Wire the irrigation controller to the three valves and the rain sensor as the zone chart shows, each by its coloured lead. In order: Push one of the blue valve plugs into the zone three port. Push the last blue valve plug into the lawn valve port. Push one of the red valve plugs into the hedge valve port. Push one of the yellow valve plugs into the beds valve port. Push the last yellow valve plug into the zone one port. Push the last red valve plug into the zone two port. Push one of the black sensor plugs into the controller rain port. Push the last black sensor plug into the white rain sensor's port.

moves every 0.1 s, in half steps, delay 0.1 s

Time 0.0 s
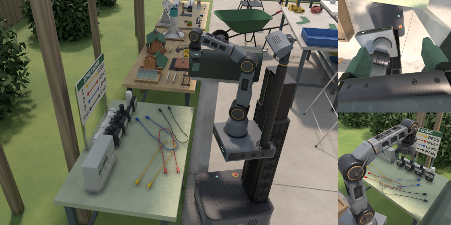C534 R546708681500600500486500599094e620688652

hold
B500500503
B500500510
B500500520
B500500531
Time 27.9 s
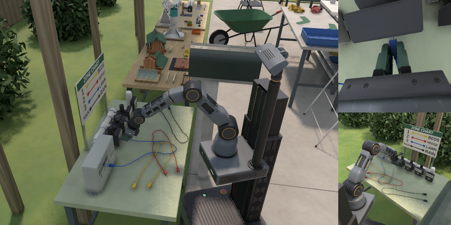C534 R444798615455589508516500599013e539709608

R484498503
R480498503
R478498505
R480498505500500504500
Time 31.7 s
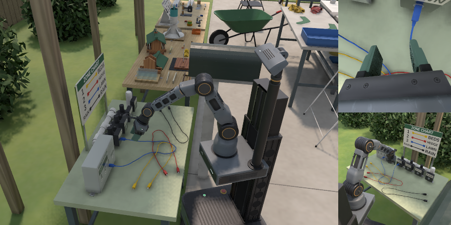C534 R459786605455589489477500597054e554698607

R526500469500462500500
R526500469500460500500
R526502471500460500500
R526502471500460500500
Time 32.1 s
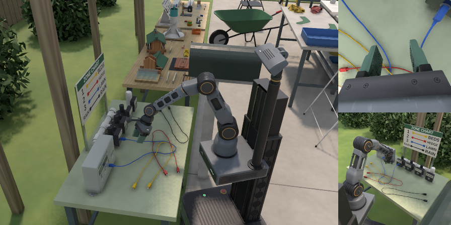C534 R464786598460589477450500587054e557697607

R526502471500460500500
R526502471500460500500
R525502473500462500500
R525502473500462500500
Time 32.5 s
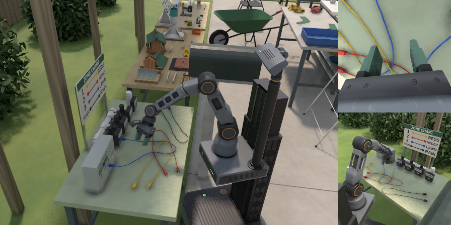C534 R470786592468589467427500569054e558696606

R525502473500460500500
R525502473500460500500
R525502473500462500500
R527504473500462500500
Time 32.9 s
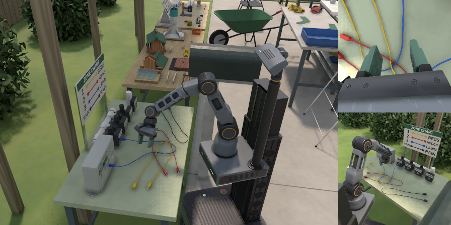C534 R475787587479589459411500545054e557696606

R527506473502460500500
R527508475502460498500
R527510475500462498500
R527512475500462500500
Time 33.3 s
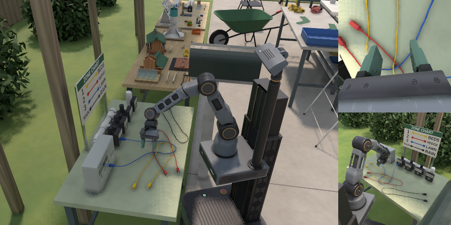C534 R481788581492589455402500518054e557697604

R529512476500460500500
R529512474500460500500
R529514474500462500500
R531516476500462500500
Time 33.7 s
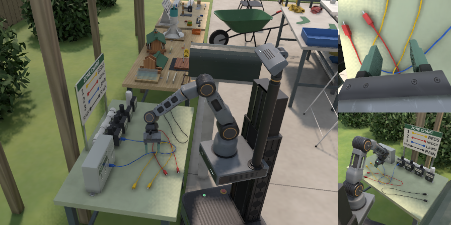C534 R487790576505589455401500489054e555698603

R531518478500464500500
R529516480500468500500
R525516481500474500500
R521514483500480500500
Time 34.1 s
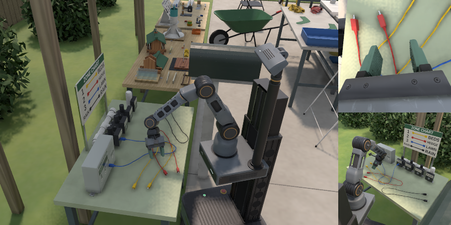C534 R494794571516589458407500463054e553699600

R519514483500488500500
R515510487
hold
hold
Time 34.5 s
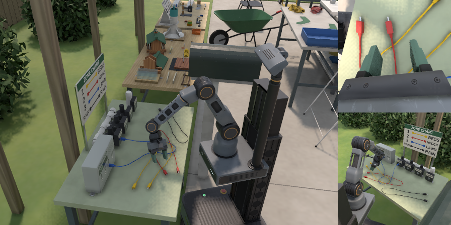C534 R498797567520589460411500454054e553699598

hold
hold
R506514494500500498469
R515528487
R521538481
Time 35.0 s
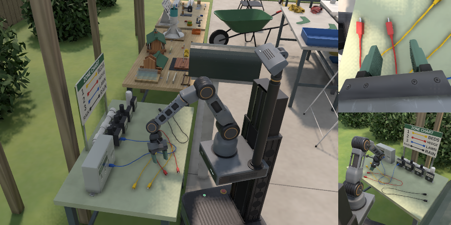C534 R498798567521589460411500454054e553699598

R521542479
R517540481
R513536483
R509526486
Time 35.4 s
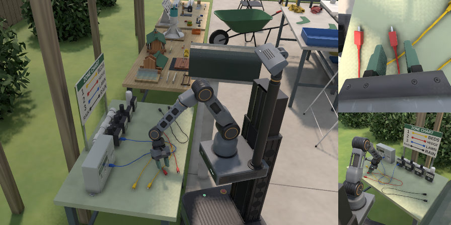C534 R502806562521589460411500454031e550701596

R506518492
R502510496
hold
R500500500
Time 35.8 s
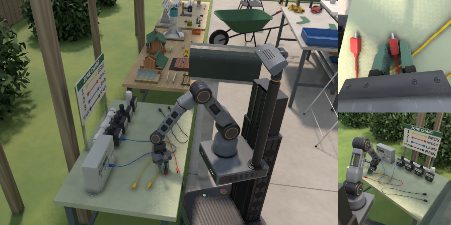C534 R504811560521589460411500454023e548703594

R500498500500500500477
hold
R500500500
hold
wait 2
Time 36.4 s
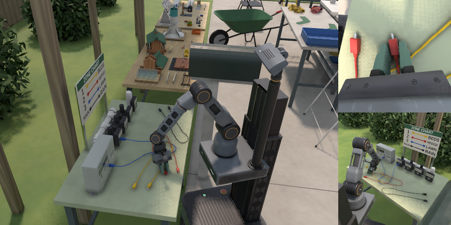C534 R504811560521589460411500454015e548703594

hold
hold
R498480506500502500500
R495460514500506500500
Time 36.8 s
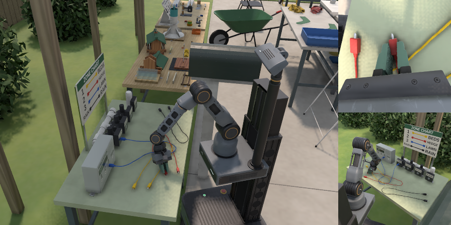C534 R504810560521589460411500454013e548703594

R493442524500518500500
R488434531500528500500
R484434545500536500500
R483446555500538500500
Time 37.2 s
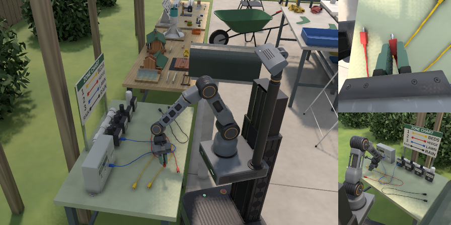C534 R502798566514589457405500469013e556697598

R483462563500538500500
R480474567500538500500
R480488569500538500500
R480498569500538500500
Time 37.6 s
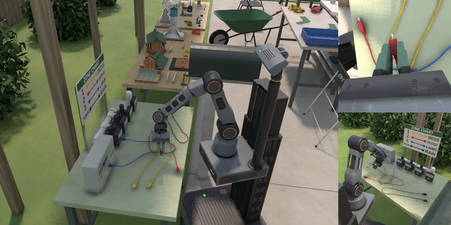C534 R498790580501589454400500497013e564693604

R480502567500540500500
R482502567500540500500
R482502565500538500500
R482502565502538500500
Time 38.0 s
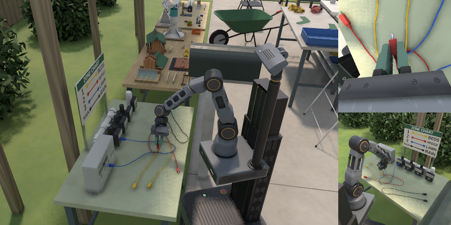C534 R494790594488589455403500526013e566693608

R482504565502538500500
R484504565500540500500
R482502565500540500500
R483502563500538500500
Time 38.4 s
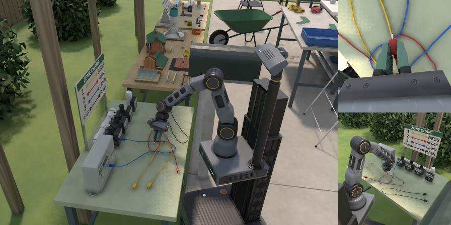C534 R491791608476589460415500552013e566693611

R483502563500538500500
R484502565500540500500
R484502565502540500500
R484502567502538500500
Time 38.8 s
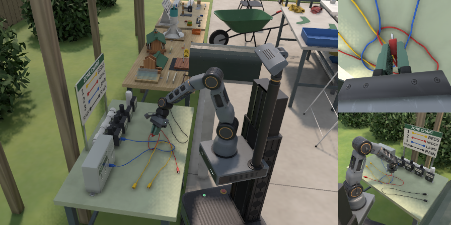C534 R487791622466589469433500574013e566693614

R482502567500538500500
R482502569500540500500
R484502569500540500500
R484502569502538500500
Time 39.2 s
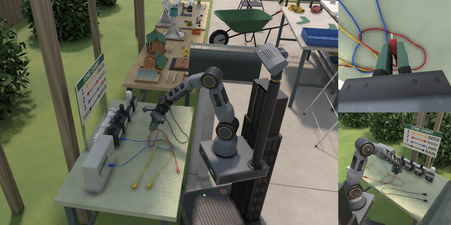C534 R484792636459589480457501590013e565694618

R484502573502538500500
R484504575500538500500
R480504577500540500500
R476506579500540500500
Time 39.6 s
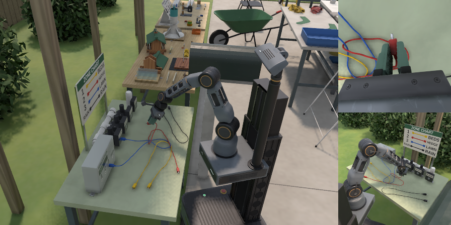C534 R480793652455589492484501599013e562696622

R468508574502536500500
R460512568502534500500
R453518552500526500500
R452520537500518502500
